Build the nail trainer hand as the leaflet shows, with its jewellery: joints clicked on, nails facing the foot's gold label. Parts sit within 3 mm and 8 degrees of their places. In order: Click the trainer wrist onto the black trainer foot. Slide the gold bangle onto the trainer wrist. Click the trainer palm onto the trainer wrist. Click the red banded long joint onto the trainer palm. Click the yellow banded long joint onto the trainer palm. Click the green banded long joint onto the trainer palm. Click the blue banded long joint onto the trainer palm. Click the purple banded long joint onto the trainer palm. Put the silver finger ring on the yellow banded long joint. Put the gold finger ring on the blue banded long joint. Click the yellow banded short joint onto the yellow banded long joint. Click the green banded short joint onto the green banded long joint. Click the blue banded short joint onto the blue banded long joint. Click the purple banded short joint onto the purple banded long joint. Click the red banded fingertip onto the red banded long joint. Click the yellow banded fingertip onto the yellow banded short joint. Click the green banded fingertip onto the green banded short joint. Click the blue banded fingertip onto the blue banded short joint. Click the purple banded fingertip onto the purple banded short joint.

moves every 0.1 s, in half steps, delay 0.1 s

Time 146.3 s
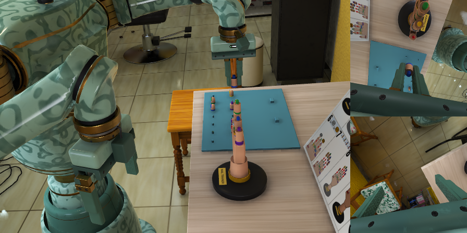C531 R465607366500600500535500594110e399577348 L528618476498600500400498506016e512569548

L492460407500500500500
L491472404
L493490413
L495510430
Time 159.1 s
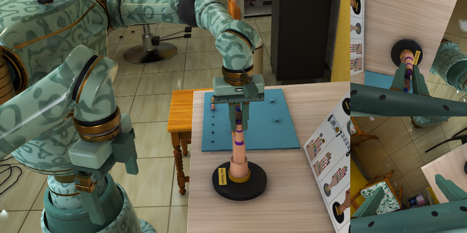C531 R465607366500600500535500594110e399577348 L526629439498600500400498505016e507573508

L500504500
L500500500
L500498500
hold
L500498500500500500513
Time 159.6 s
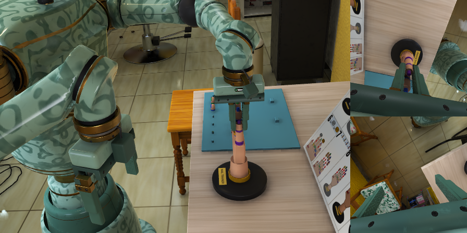C531 R465607366500600500535500594110e399577348 L526629439498600500400498505016e507573508

hold
hold
hold
L498484501
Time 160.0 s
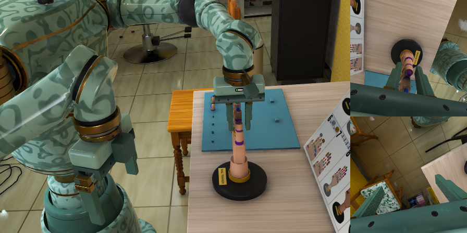C531 R465607366500600500535500594110e399577348 L526629439498600500400498505029e507573508

L498460501e499484498
L498436505
L499418512
L500420527
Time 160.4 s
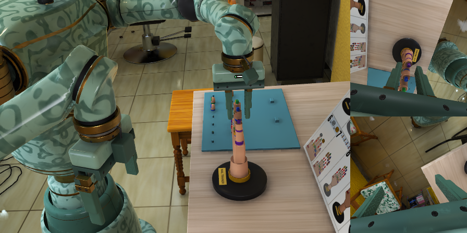C531 R465607366500600500535500594110e399577348 L526619440498600500400498505029e507569508

L502442546
L504476568
L503508584500502500500
L504532590502502499506
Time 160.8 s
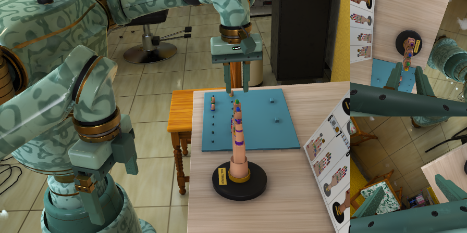C531 R465608366500600500535500594110e399577348 L527609451499600500400499506029e509561518

L504548590502502499500
L504560586
L504566581e506548580
L504570577500502500500
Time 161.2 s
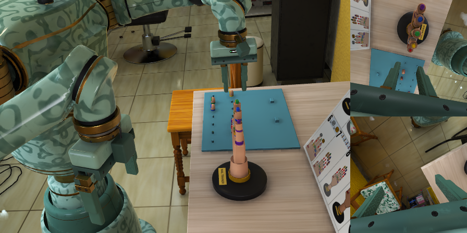C531 R465607366500600500535500594110e399577348 L528620471500600500400500507035e513567538

L504572572
L503574571
L504578568
L502582564
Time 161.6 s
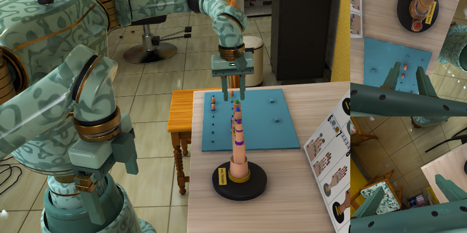C531 R465607366500600500535500594110e399577348 L528637487500600500400500508035e512577555

L503582562
L503584557
L502586553
L502578544499502498500
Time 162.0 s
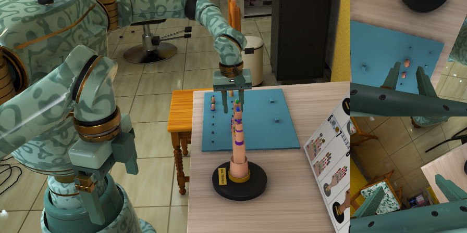C531 R465607366500600500535500594110e399577348 L529656500499600500400499508035e508586566

L501566533
L501544520
L499518507
L499502503
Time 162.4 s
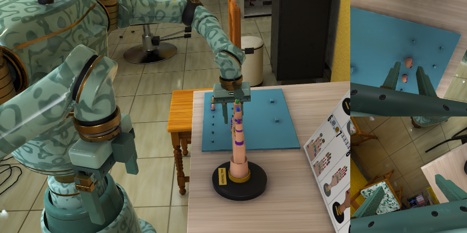C531 R465607366500600500535500594110e399577348 L529668506500600500400500509035e505593571

hold
hold
L499514498
L499528498
L499530498
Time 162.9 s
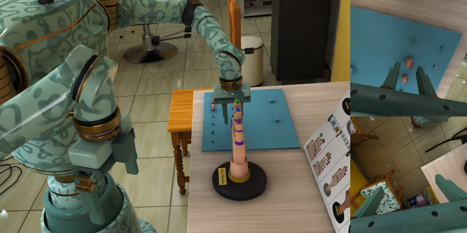C531 R465607366500600500535500594110e399577348 L529669506500600500400500509035e505594570

L500526500
L500516500
L500508500
hold
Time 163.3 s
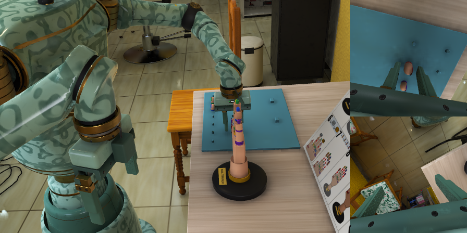C531 R465607366500600500535500594110e399577348 L529675506500600500400500509035e504597569

hold
L500498500500500500465
hold
hold
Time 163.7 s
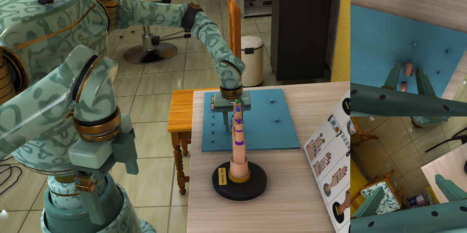C531 R465607366500600500535500594110e399577348 L529675506500600500400500509017e504597569

hold
L498496501
L498482501
L499466498
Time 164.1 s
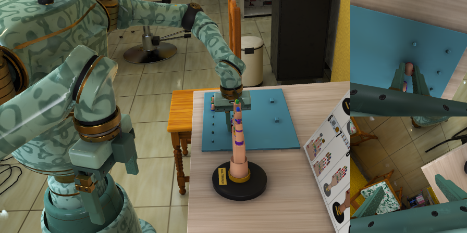C531 R465607366500600500535500594110e399577348 L529675506500600500400500509017e504597569

L498444492
L497428481
L497422468
L497420454501498502500
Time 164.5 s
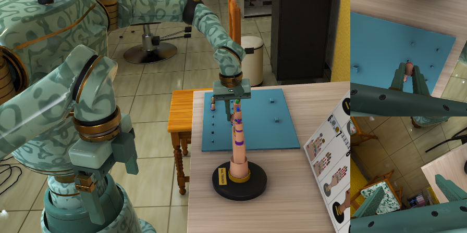C531 R465607366500600500535500594110e399577348 L529662503500600499400500509017e506591570

L495422446
L494426440501498502500
L494430436
L496434432501498502500
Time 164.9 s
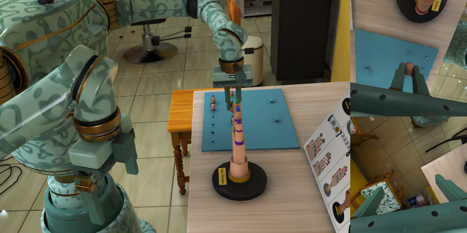C531 R465607366500600500535500594110e399577348 L529645490499600500400499507017e510584561

L495440429499496503500
L494446427
L494460436
L497476450
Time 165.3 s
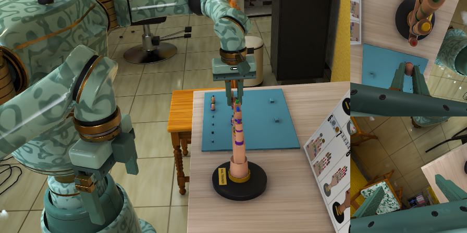C531 R465607366500600500535500594110e399577348 L528632474498600500400498505017e513577546

L499490471
L498496492
hold
hold
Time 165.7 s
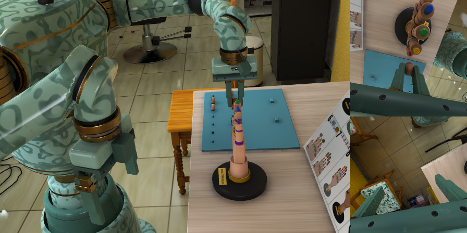C531 R465607366500600500535500594110e399577348 L527630469498600500400498506017e513575539

L500508487
L500514473
L498516474
L498516483
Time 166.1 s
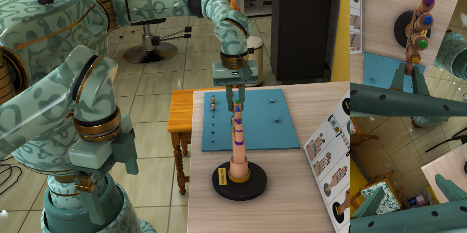C531 R465608366500600500535500594110e399577348 L527633465498600500400498506017e513576536

L498516492
L501516497
L500518500
L500522500
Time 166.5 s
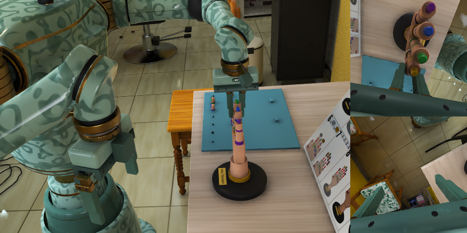C531 R465607366500600500535500594110e399577348 L527636464498600500400498506017e513578534

L500520500
hold
L498510501
hold
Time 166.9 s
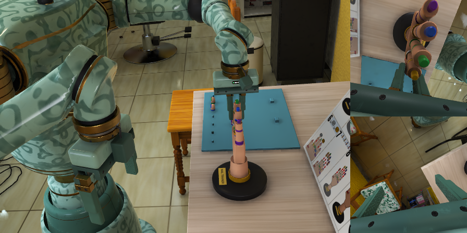C531 R465607366500600500535500594110e399577348 L527637464498600500400498505017e513579534

hold
L499504503
L499500503
L500500500
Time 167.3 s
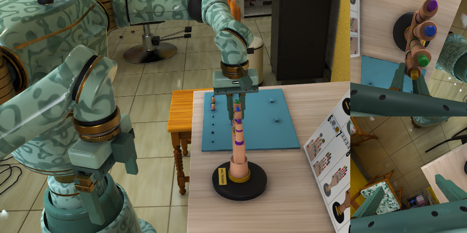C531 R465608366500600500535500594110e399577348 L527637464498600500400499506017e513579534

L500500500500500500513
hold
hold
L498498501
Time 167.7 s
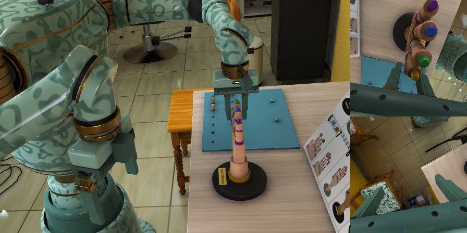C531 R465607366500600500535500594110e399577348 L527637464498600500400498506030e513579534

L498494501
L499472503
L499452507
L500450522
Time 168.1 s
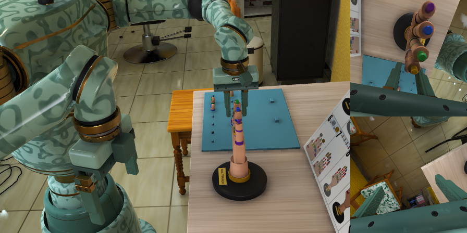C531 R465607366500600500535500594110e399577348 L527633464498600500400498506030e513577534

L502460544
L505482570e498496566
L506504589e494510584
L508522597
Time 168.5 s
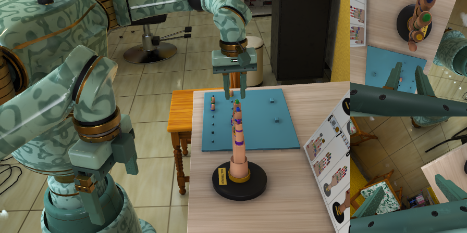C531 R465608366500600500535500594110e399577348 L528627476499600499400499506030e513573544

L508530597502502499503
L507538596
L507540593
L508542593
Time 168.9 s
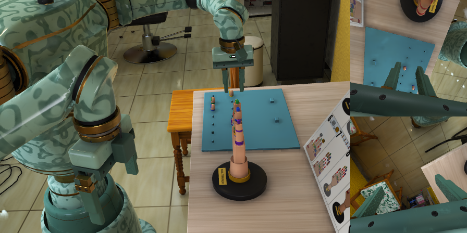C531 R465607366500600500535500594110e399577348 L530634497499600500400499506033e509576563

L508542593500502500500
L507544591
L507546591502500499500
L507548591502500499500
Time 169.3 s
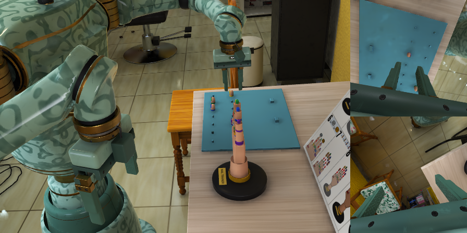C531 R465607366500600500535500594110e399577348 L531644517499600499400499507033e502580580

L506546589
L507546591
L507546591502502499500
L506546589
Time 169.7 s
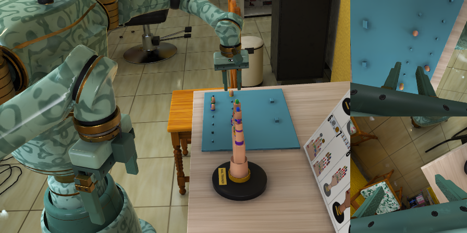C531 R465607366500600500535500594110e399577348 L533655537499600500400499508033e492583592

L506548589
L507546591
L507542588
L505532576
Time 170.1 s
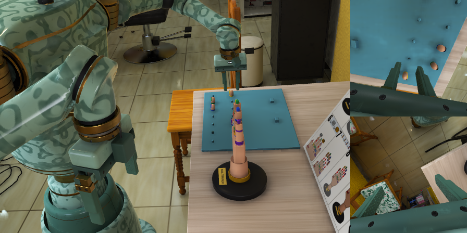C531 R465607366500600500535500594110e399577348 L534665557499600500400499508033e484584600

L503522559
L501512533
hold
hold
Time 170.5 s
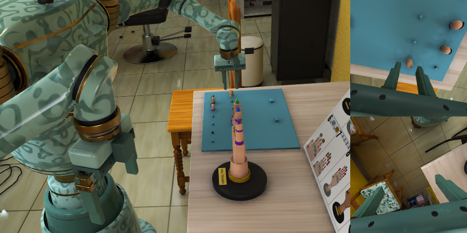C531 R465607366500600500535500594110e399577348 L535669568500600500400500508033e480584603

hold
hold
hold
L499498498
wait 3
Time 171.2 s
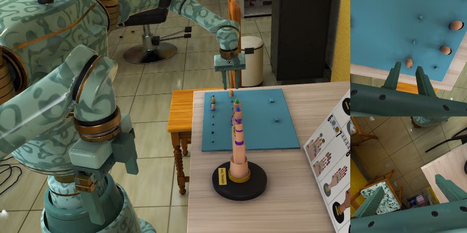C531 R465607366500600500535500594110e399577348 L535669568500600500400500508033e480584603

L500514500
L499526498
L497528499
L498524501
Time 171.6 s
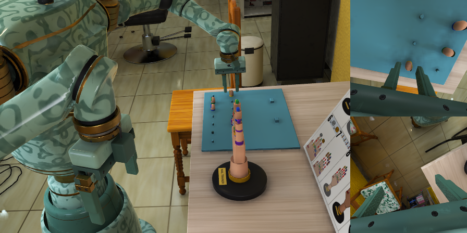C531 R465607366500600500535500594110e399577348 L535673567499600500400499508033e481585602

L498516501
L500508500
L500504500
hold
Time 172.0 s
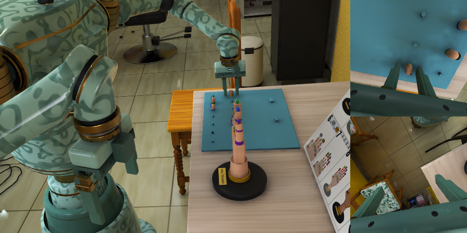C531 R465607366500600500535500594110e399577348 L535676568500600500400500508033e482586601

hold
L500498500499500498467
hold
hold
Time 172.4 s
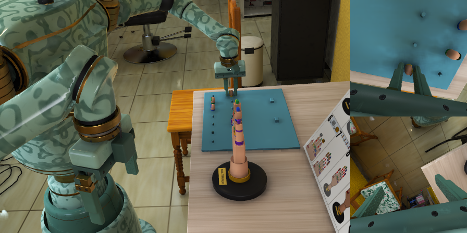C531 R465607366500600500535500594110e399577348 L535676568500600500400500508015e482586601

hold
L498496501
L497480499
L498462492
L498446470
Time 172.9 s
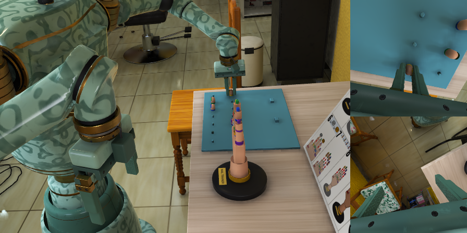C531 R465607366500600500535500594110e399577348 L534675567500600500400500508015e481586602

L497436445
L494434427
L493434416
L493436412e535486473
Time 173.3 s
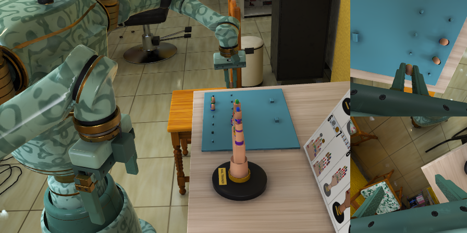C531 R465607366500600500535500594110e399577348 L534662557501600500400501508015e482583601

L492440410
L492442410499498503500
L492446410
L492446407
